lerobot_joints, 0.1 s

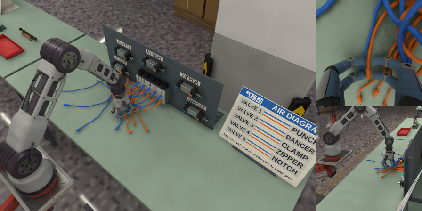R joints -4 42 106 -7 34 25, 825 22 1, -2 -7 -100, 97 -26 0, 13, tips 18 -14 129, 18 15 131, -18 15 130, -18 -15 130. Torso joints 402. Base. Camera 278 -740 1089, 50 45 -74, 65 -76 -2
{"j1.pos": -4.2, "j2.pos": 42.1, "j3.pos": 106.0, "j4.pos": -7.4, "j5.pos": 33.7, "j6.pos": 25.4, "grip.pos": 10, "thumb_x.pos": 18.5, "thumb_y.pos": -13.7, "thumb_z.pos": 129.0, "index_x.pos": 18.4, "index_y.pos": 15.2, "index_z.pos": 130.8, "middle_x.pos": -18.4, "middle_y.pos": 14.8, "middle_z.pos": 130.0, "ring_x.pos": -18.4, "ring_y.pos": -15.4, "ring_z.pos": 130.5, "t1.pos": 401.8, "forward.pos": 0.0, "left.pos": 0.0, "turn_left.pos": 0.0}

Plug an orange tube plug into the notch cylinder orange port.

{"j1.pos": -4.4, "j2.pos": 42.6, "j3.pos": 105.7, "j4.pos": -8.3, "j5.pos": 33.7, "j6.pos": 26.5, "grip.pos": 10, "thumb_x.pos": 18.5, "thumb_y.pos": -16.6, "thumb_z.pos": 131.7, "index_x.pos": 18.4, "index_y.pos": 13.2, "index_z.pos": 130.8, "middle_x.pos": -18.4, "middle_y.pos": 12.7, "middle_z.pos": 130.6, "ring_x.pos": -18.4, "ring_y.pos": -13.4, "ring_z.pos": 130.5, "t1.pos": 401.6, "forward.pos": 0.0, "left.pos": 0.0, "turn_left.pos": 0.0}
